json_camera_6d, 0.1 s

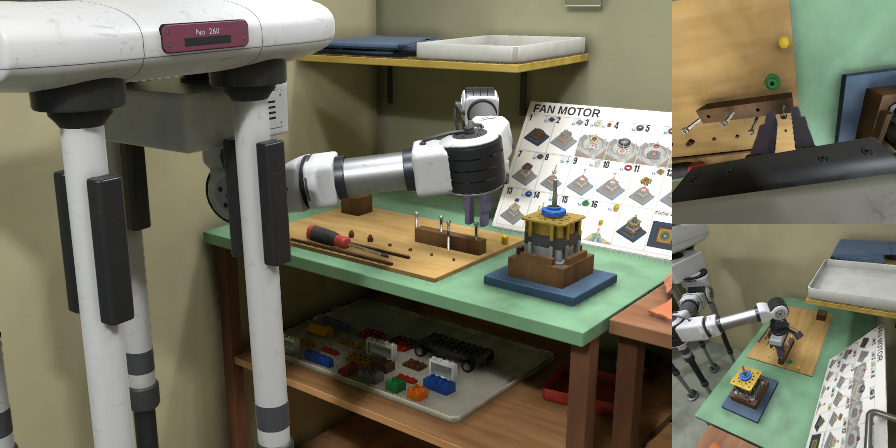R 276 -10 1689, 2 96 26, 80 14 -59, 21. Base. Camera 1309, -2 -96 -27
{"arm": {"position": [0.276, -0.010, 1.689], "rotation": [0.606, -0.223, 0.764, 0.795, 0.143, -0.589], "gripper": 0.021}, "base": [0.000, 0.000, 0.000]}

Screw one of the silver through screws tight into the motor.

{"arm": {"position": [0.276, -0.010, 1.688], "rotation": [0.606, -0.223, 0.764, 0.795, 0.142, -0.589], "gripper": 0.000}, "base": [0.000, 0.000, 0.000]}
